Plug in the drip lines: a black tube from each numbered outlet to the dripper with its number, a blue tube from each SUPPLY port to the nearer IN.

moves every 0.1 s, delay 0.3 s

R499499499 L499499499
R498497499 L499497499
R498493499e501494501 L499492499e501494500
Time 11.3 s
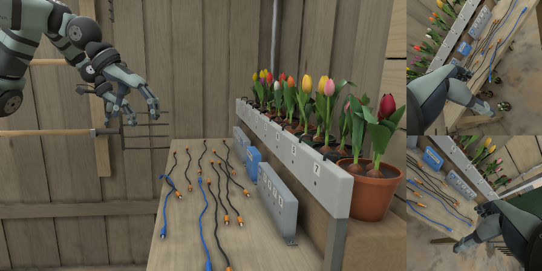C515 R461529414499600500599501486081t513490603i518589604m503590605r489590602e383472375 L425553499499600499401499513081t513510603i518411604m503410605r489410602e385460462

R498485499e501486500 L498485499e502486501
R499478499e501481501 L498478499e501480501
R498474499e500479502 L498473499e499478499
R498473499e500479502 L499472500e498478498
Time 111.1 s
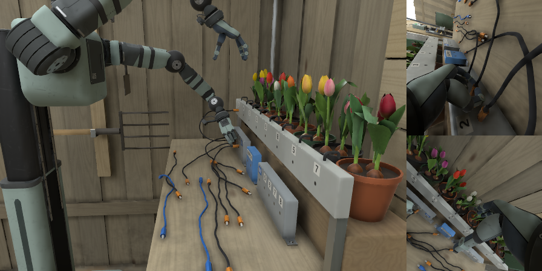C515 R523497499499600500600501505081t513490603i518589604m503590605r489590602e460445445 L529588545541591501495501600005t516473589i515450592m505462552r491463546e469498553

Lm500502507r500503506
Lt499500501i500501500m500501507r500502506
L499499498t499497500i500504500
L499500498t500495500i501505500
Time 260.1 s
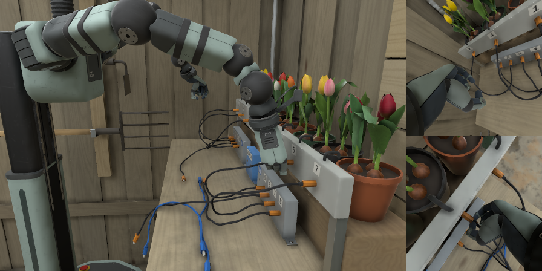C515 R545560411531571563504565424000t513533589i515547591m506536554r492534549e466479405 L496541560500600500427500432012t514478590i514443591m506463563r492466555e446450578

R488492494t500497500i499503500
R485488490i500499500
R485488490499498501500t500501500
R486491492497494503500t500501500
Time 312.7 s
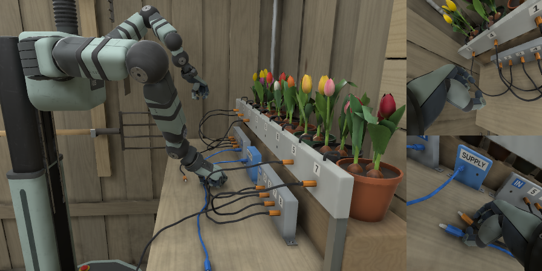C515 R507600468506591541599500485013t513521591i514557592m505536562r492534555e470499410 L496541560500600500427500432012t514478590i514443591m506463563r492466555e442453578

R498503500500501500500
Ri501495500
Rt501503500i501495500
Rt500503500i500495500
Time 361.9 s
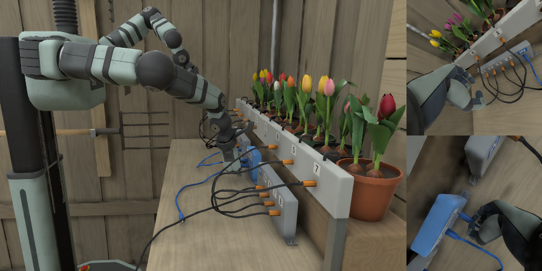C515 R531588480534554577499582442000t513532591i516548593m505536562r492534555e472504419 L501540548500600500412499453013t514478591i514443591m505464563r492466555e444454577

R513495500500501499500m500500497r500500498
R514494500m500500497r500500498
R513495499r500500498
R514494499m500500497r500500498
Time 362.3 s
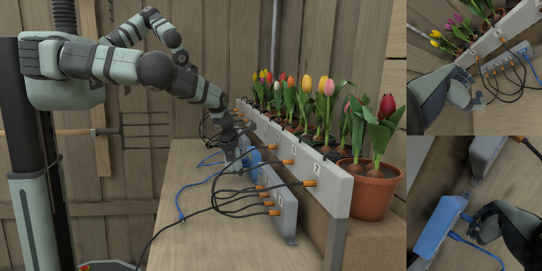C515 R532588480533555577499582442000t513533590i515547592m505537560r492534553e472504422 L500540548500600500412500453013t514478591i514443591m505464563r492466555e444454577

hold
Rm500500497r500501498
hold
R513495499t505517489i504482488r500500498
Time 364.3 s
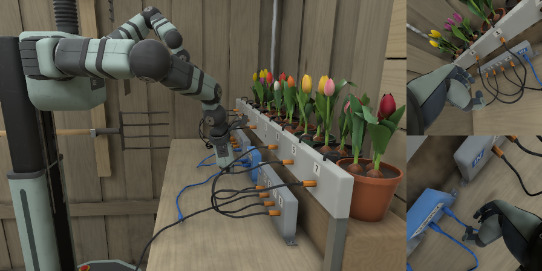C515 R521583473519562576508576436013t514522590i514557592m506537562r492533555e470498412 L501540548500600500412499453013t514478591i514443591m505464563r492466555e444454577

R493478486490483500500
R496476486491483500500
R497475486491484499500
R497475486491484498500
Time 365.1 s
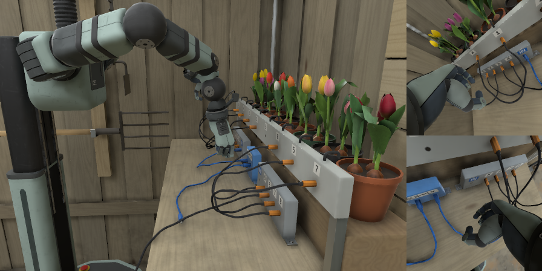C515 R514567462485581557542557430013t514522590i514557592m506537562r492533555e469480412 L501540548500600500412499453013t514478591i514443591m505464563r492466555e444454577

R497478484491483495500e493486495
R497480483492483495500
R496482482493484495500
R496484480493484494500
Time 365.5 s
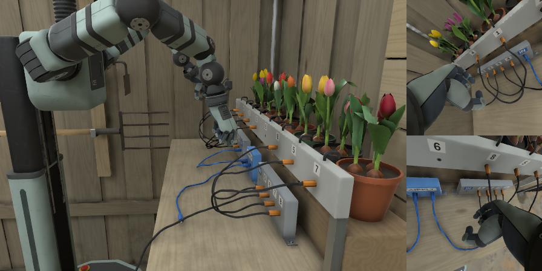C515 R513557455478589541562545436013t514522590i514557592m506537562r492533555e466471412 L501540548500600500412499453013t514478591i514443591m505464563r492466555e444454577

R496486479493484494500
R495487477493484494500
R495489476494483493500
R495491475494483492500
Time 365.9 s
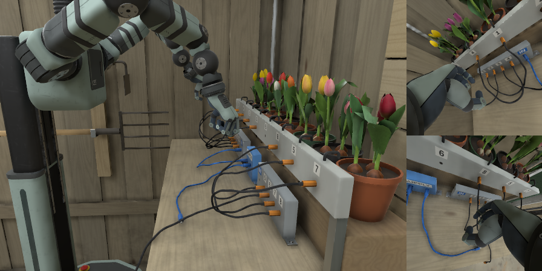C515 R512550446477594525580533449013t514522590i514557592m506537562r492533555e461466407 L501540548500600500412499453013t514478591i514443591m505464563r492466555e444454577

R495491475495484492500
R494491474496484492500
R494491474496484492500
R494491475496484492500
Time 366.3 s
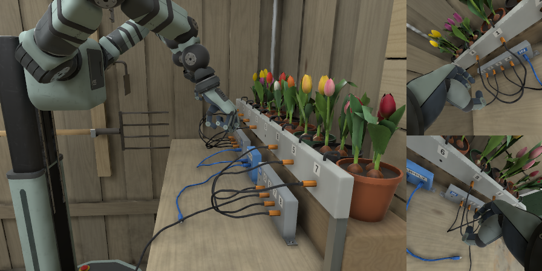C515 R511545435483598511593520469013t514522590i514557592m506537562r492533555e454463397 L501540548500600500412499453013t514478591i514443591m505464563r492466555e444454577

R495491476497484492500
R495492478497486492500
R496494484498490494500
R497497490499493496500
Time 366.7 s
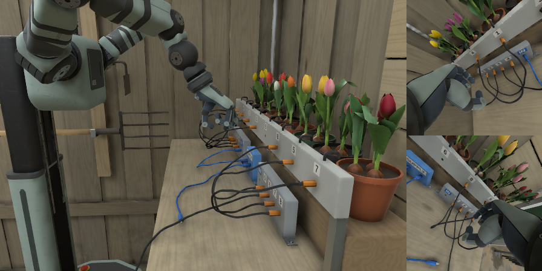C515 R509542424492600503599508491013t514522590i514557592m506537562r492533555e443465384 L501540548500600500412499453013t514478591i514443591m505464563r492466555e444454577

hold
hold
hold
hold
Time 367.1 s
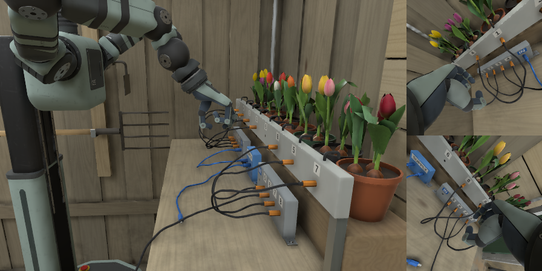C515 R508540417500600501600500505013t514522590i514557592m506537562r492533555e433470375 L501540548500600500412499453013t514478591i514443591m505464563r492466555e444454577

hold
R498498501
hold
hold
hold
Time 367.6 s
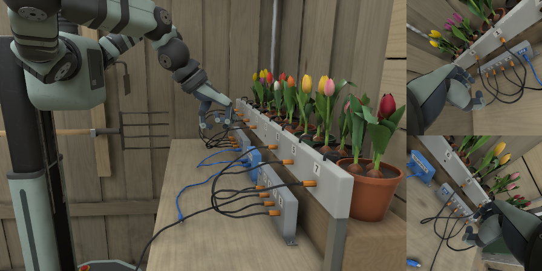C515 R508540418500600501600500505013t514522590i514557592m506537562r492533555e433471375 L501540548500600500412499453013t514478591i514443591m505464563r492466555e444454577

B500496496
B499485484
B498470470
B498459459
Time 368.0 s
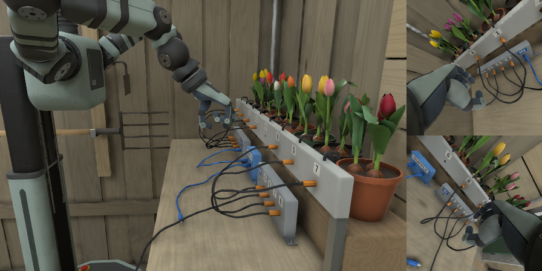C515 R508540418500600500600500505013t514522590i514557592m506537562r492533555e433471375 L501540548500600500411499453013t514478591i514443591m505464563r492466555e444454577

B498456456
B498462461
B499474473
B500489489
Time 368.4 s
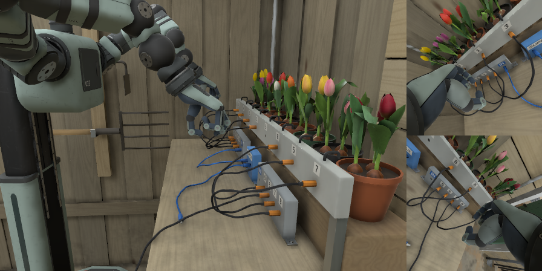C515 R501540393500600500600500495013t514522590i514557592m506537562r492533555e423471360 L506540523500600499407499462013t514478591i514443591m505464563r492466555e451454561

hold
hold
hold
hold
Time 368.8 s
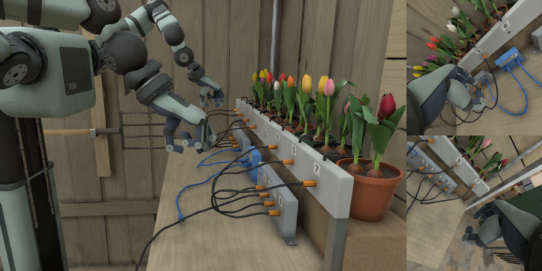C515 R494540374500600501599500489013t514522590i514557592m506537562r492533555e413470345 L508540504500600500405500468013t514478591i514443591m505464563r492466555e457454543

hold
hold
hold
hold
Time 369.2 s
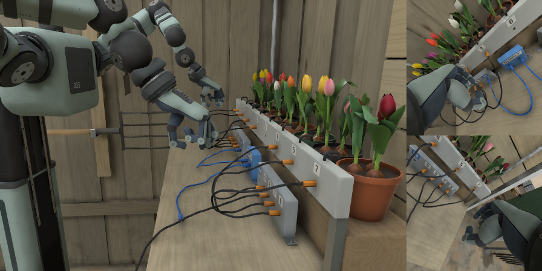C515 R495540376500600500599500489013t514522590i514557592m506537562r492533555e413471346 L508540506499600500405499468013t514478591i514443591m505464563r492466555e457454544

hold
L496501490499501500500
L492502477498501499500
L489504463497501498500
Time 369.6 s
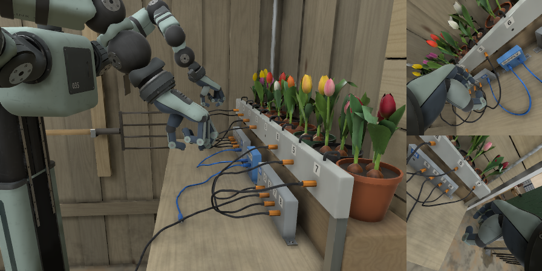C515 R495540376500600500599500489013t514522590i514557592m506537562r492533555e413471346 L508540506500600500405499468013t514478591i514443591m505464563r492466555e457454543

L487506455496502498500
L485507450495503499500
L485508449494503499500e510505461
L485508449494502498500e509507460
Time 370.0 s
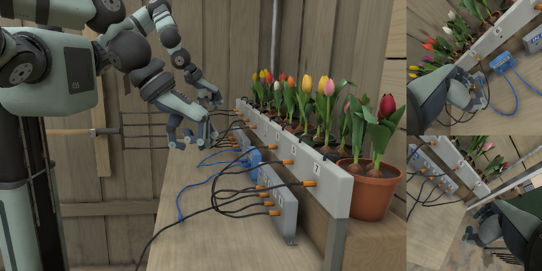C515 R495540376500600501599500489013t514522590i514557592m506537562r492533555e413471346 L505541494501600496405500470013t514478591i514443591m505464563r492466555e459453537

L485507449494502498500e507508459
L485507448494503498500e504508459
L485507448494503498500e501510459
L484508449494503499500e499511459
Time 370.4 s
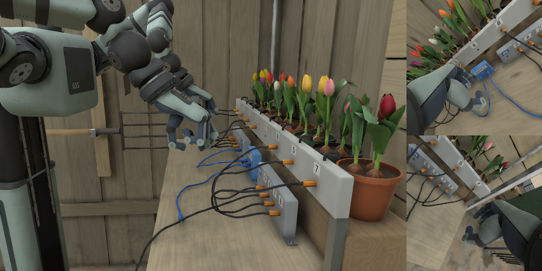C515 R495540376500600501599500489013t514522590i514557592m506537562r492533555e413471346 L499545471503599488404500473013t514478591i514443591m505464563r492466555e463454520

L485508450494503499500e497513460
L486515452494503499500e498518461
L487524457494503498500e499525464
L490537468494503498500
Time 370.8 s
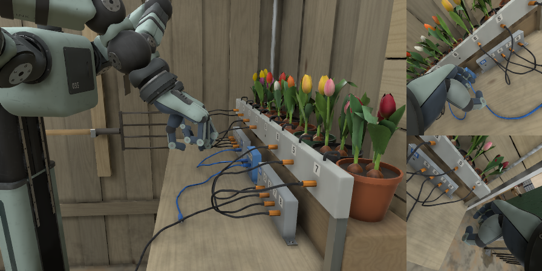C515 R495540376500600501599500489013t514522590i514557592m506537562r492533555e413471346 L493548448504598480403499477013t514478591i514443591m505464563r492466555e463458502

L493547479494503498500e509542481
L496551486494503499500e516555492
L496552488494502499500e516563499
L495550485494502499500e510564503
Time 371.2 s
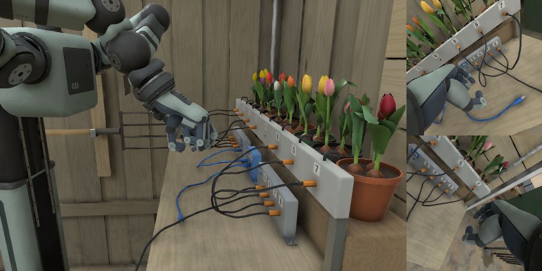C515 R494540376500600501599500489013t514522590i514557592m506537562r492533555e413471346 L488561431505596472402500481013t514478591i514443591m505464563r492466555e463468486

L493545481494503499500e504555500
L493532481495502499500e498540497
L494519484497502499500e497528498
L496508490498501499500e499518501
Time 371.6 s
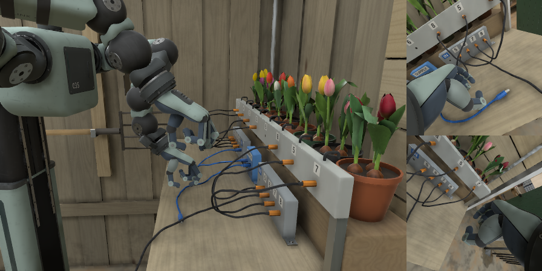C515 R495540376500600500599500489013t514522590i514557592m506537562r492533555e413470346 L487583424505593464401499485013t514478591i514443591m505464563r492466555e468492485

L498503497e500510502
Le500504501
hold
hold
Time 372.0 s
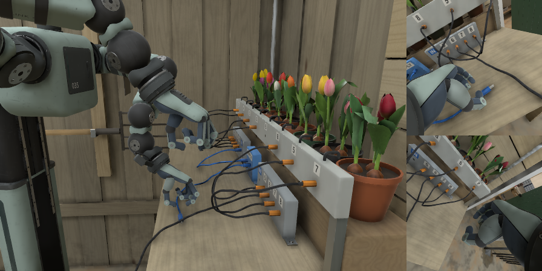C515 R494540376500600501599500489013t514522590i514557592m506537562r492533555e413470346 L485591418506591460401500487013t514478591i514443591m505464563r492466555e467506484

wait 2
L499506497500498500500e497512498
L499513494500497500500t500495498i501505498m500500499r500500499e495522498
L499514495499497501500t500499500i500501500m500499500r499500500e494520498
L499511497499498500500t500497499i500503499m500500499r500500499e496514499
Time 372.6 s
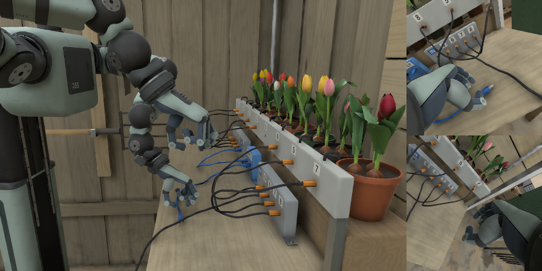C515 R495540376500600501599500489013t514522590i514557592m506537562r492533555e413470346 L485591417506591460401500487013t514478591i514443591m505464563r492466555e468507484

L499510500t501492497i501507497m500500498r500500498e497512501
L499509501t500504501i500497501m500500501r500500501e498510502
L500505502t499509502i499491502m500500501r500500501e499506502
L499502503t499511502
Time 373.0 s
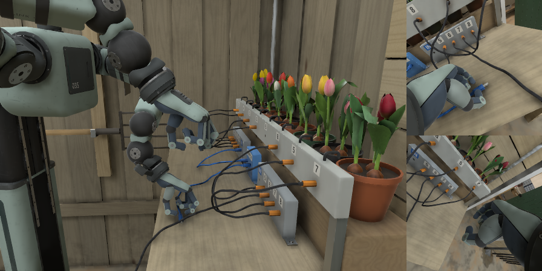C515 R495540376500600501599500489013t514522590i514557592m506537562r492533555e413470346 L485596415507591460402500483009t514476590i515445591m505463562r491466555e466514484

L500500503t499506500
L500500504i499498500
L499500504t499502500i499498500
L499500504t499502500
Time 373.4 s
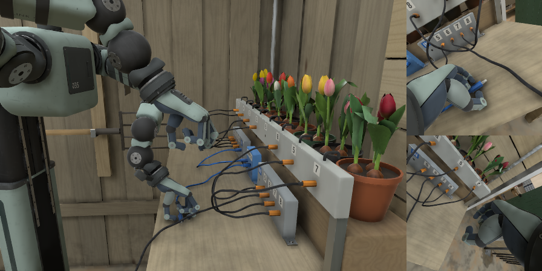C515 R495540376500600501599500489013t514522590i514557592m506537562r492533555e413470346 L485599415507591459402500482016t514480591i514440592m505463562r492466555e465517485

R499499501 L499500504
hold
hold
hold
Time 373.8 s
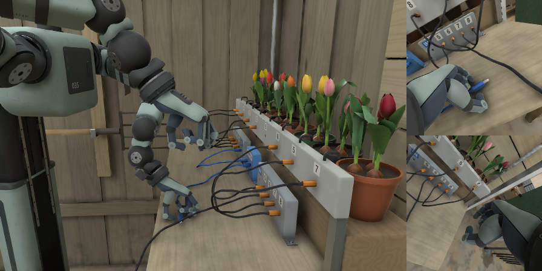C515 R495540376500600501599500489013t514522590i514557592m506537562r492533555e413470346 L485599416507591459402500483020t514483590i514439591m505463562r492466555e466517486

L499500501501499500500t500497500i500503500
L498500502t500498500i500502500
L498501501t500493499i501506498m500500498r500500498
Lt501489497i502510496m500500497
L499501501t501489497i502510496r500500497
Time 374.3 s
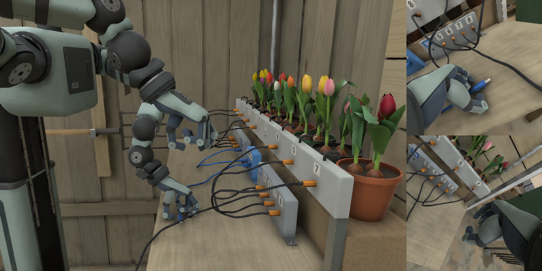C515 R494540376500600501599500489013t514522590i514557592m506537562r492533555e413470346 L485599417507591460402500482020t514484590i514439591m505463562r492466555e466517486

Lt500491498i501507498m500500497
Lt500494499i500505500r500500498
Lt500498500i500502501m500500497r500500498
Lt500500501i500501501r500500498
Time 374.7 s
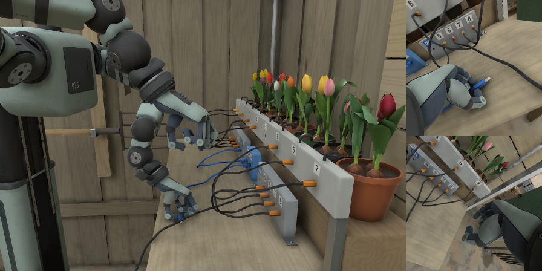C515 R494540376500600501599500489013t514522590i514557592m506537562r492533555e413470346 L485600417507592461402500482005t515474588i516449588m505463559r492466553e465518485

Lt500499500i500502500m500500497r500500498
Lr500499498
Lt500497499i500503499m500500498r500499498
Lt501496499i501504499m500499498
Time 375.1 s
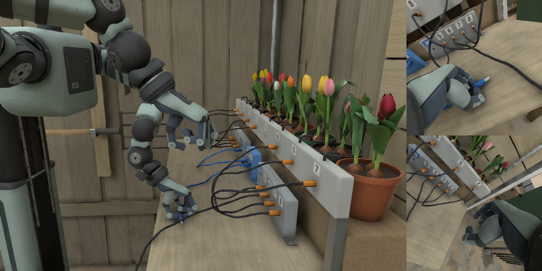C515 R494540376500600501599500489013t514522590i514557592m506537562r492533555e413470346 L485599417507592460402500482003t515472588i515450589m505463556r492466550e465518485

Lt501495498i501505498r500499499
Lt501494498i501506498r500499499
Lt500493497i501507497
Lt501490496i502509496
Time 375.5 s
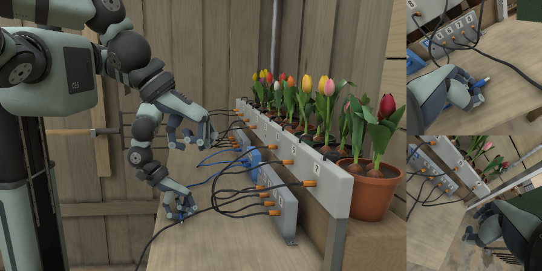C515 R495540376500600501599500489013t514522590i514557592m506537562r492533555e413470346 L485599417507592460402500482002t515472588i516451589m505463553r492465548e465518485

L499496501t502482491i503516490m500500501
L499491502500499501500t503478487i504519486
L500486503500496503500i503520485
L500483505500493505500t503482489i503518488m500499499r500499499
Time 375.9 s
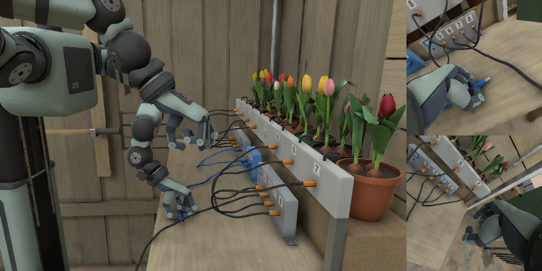C515 R495540376500600501599500489013t514522590i514557592m506537562r492533555e413470346 L485599417507592460402500482002t515471589i517451590m505462553r492464547e465518485

L500481508499489507500t502486493i503515492m500500498
L500479512498486509500t502490495i502512494m500500498
L502478516498485509500e505491504
L503479519497485509500e507484506
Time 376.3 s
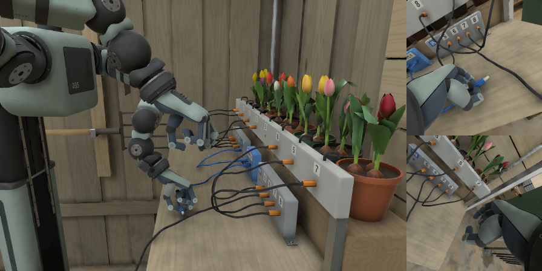C515 R495540376500600501599500489013t514522590i514557592m506537562r492533555e413470346 L485593418505592461403494474001t515470589i516451590m505462553r492464547e466516486

L504480523496485510500e509480511
L505481526496485510500e511476516
L506483527495485509500e510473517
L506485526495485508500e510474520
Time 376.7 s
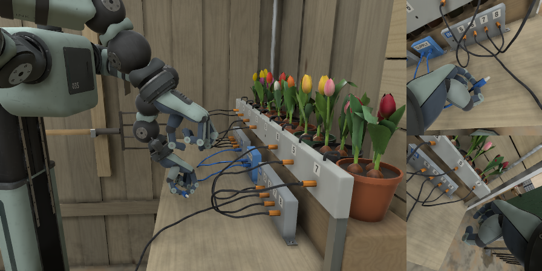C515 R495540376500600501599500489013t514522590i514557592m506537562r492533555e413470346 L486585425501591458413480455001t515471590i516451591m505462551r492463546e468513488

L506486525494485508500e508480522
Re501501500 L506487524493485508500i501512492m500500501e507482524
Re501500500 L508489521493485507500e505484523
Re502501500 L511492519493485507500e504487521
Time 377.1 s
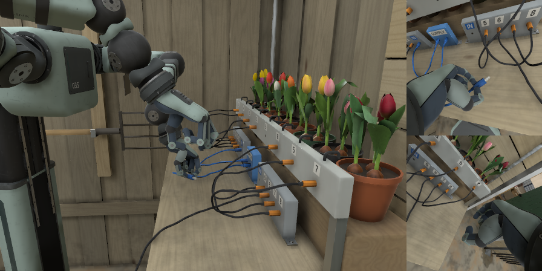C515 R495540376500600501599500489013t514522590i514557592m506537562r492533555e413470346 L489578436500587451429466439001t515471590i516451591m505462551r492463546e473502496

L513497516492485507500e503492519
L515500513491485506500e502494518
L517503510491485505500e501499517
Re501497501 L519506507491485504500e501508514
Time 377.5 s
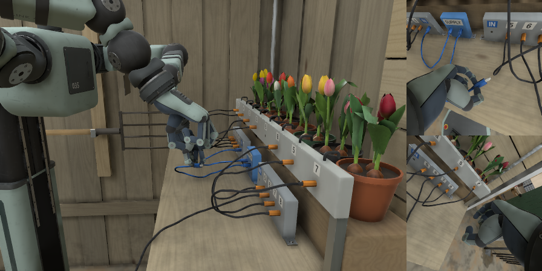C515 R494540376500600501599500489013t514522590i514557592m506537562r492533555e413471345 L493574444503582442449452429001t515471590i519452591m505462552r492463546e475495506

L522509504491485503500
L525513502490485503500
L526515502490485503500
L526514501490485502500
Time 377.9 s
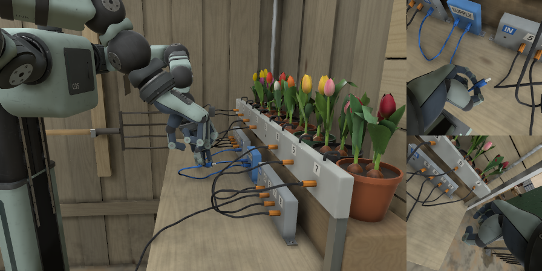C515 R495540376500600501599500489013t514522590i514557592m506537562r492533555e413471346 L502576447511574433469439427001t514471590i519452591m505462552r492463546e476495514

L524513500490485501500
L521513500489485500500t504487494i500513491
L519512500490485499500t503489495i499512492
L517511500491487499500
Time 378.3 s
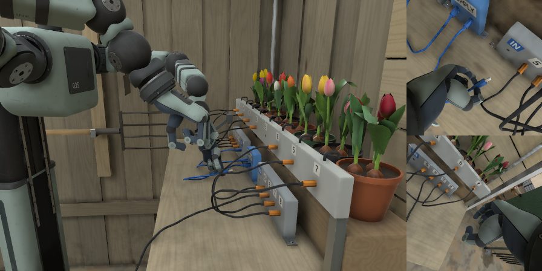C515 R495540376500600501599500489013t514522590i514557592m506537562r492533555e413470346 L514582447524565428488428432001t514471590i519452591m505462552r492463546e476501516

L514508499493490499500
L509506500495493499500
L504503500497496499500
L501500501
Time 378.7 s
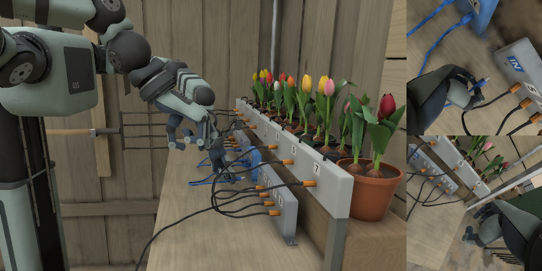C515 R495540376500600501599500489013t514522590i514557592m506537562r492533555e413470346 L522587446540554426501419441002t516471590i517451591m505462552r492463546e475508517

hold
hold
hold
L507498502500503500500
L515497503499506501500
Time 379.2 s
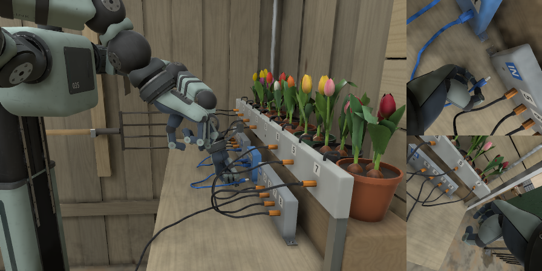C515 R495540376500600501599500489013t514522590i514557592m506537562r492533555e413470346 L525588446544551426503417444002t516471590i517452591m505462552r492463546e475511516

L516497504499505501500
L512498503500503500500
L508499502
L507499501
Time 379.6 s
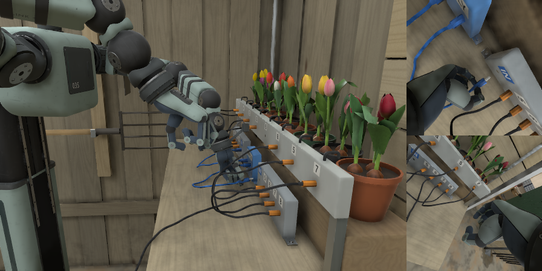C515 R495540376500600501599500489013t514522590i514557592m506537562r492533555e413470346 L529588446540551424501417445002t516471590i517452591m505462552r492463546e475510516

L507499502
L506499502
L507498503t504486493i502514490
L509497504t504483491i502516488
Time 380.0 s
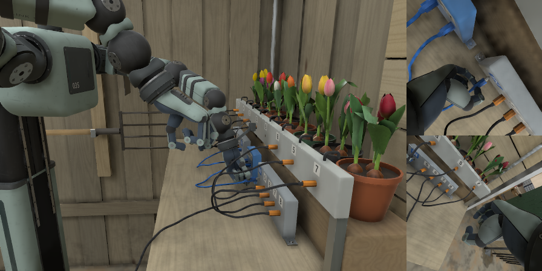C515 R494540376500600501599500489013t514522590i514557592m506537562r492533555e413470346 L533588447538551423500417444002t515471590i517452591m505462552r492463546e475510513

L509497504t505481489i503518486
Lt506479487i505520484
Lt507477486i506521482
Lt507476485i506522481
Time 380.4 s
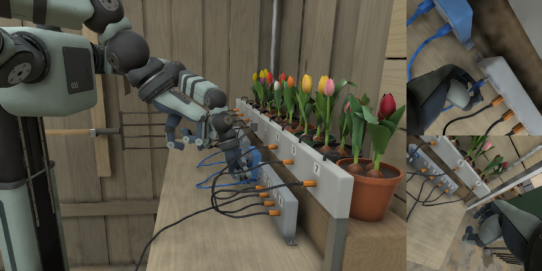C515 R494540376500600501599500489013t514522590i514557592m506537562r492533555e413470346 L534588447538552423500417444001t514470589i515451590m505462552r492463546e475510511

L506497504
L501498503
L495499502
L489500501
L484501499
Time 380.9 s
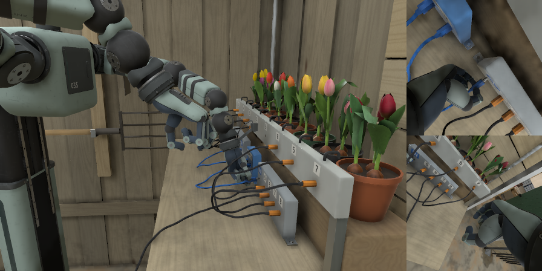C515 R494540376500600501599500489013t514522590i514557592m506537562r492533555e413470346 L534587447538552423500417444001t513470589i515451590m505462552r492463546e474510511

L479501499t503480488i505520484
L479501499t502485492i504517487m500499499r500500499
L486501500t501489495i503514491
L494500501t501491496i503512492
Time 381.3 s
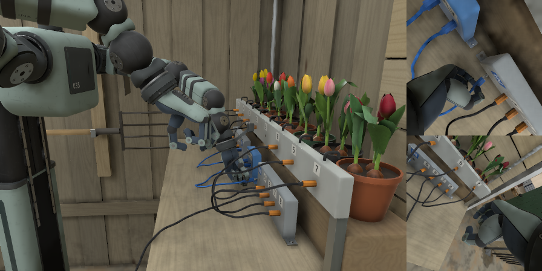C515 R495540376500600501599500489013t514522590i514557592m506537562r492533555e413470346 L531588447539551423500417444000t517469589i515451590m505462552r492463546e475510514

L498500501t500490496m500501500r500500501
hold
hold
hold
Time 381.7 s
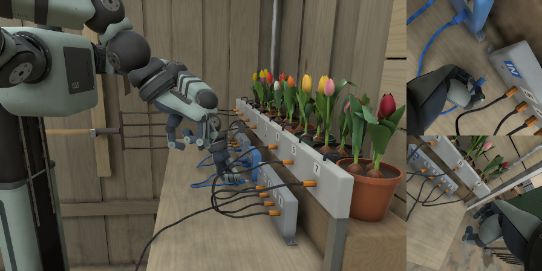C515 R494540376500600501599500489013t514522590i514557592m506537562r492533555e413470346 L525588446539551423500417444002t518471590i515451591m505461551r492463545e475510517

L502498501500504501500
L506498502500508502500
L509497503499512503500
L510497503499513504500
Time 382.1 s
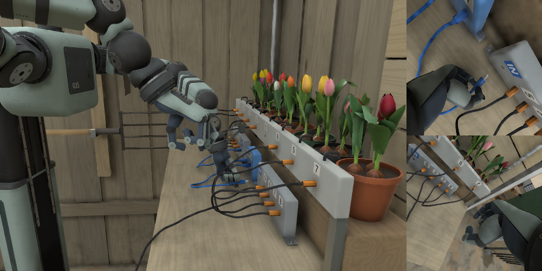C515 R495540376500600501599500489013t514522590i514557592m506537562r492533555e413470346 L525589446539551423500417444002t517471590i515452591m505462552r492463546e475510517

L510497503500511503500
L508497502500507501500
L507498502
L507498502500501500500
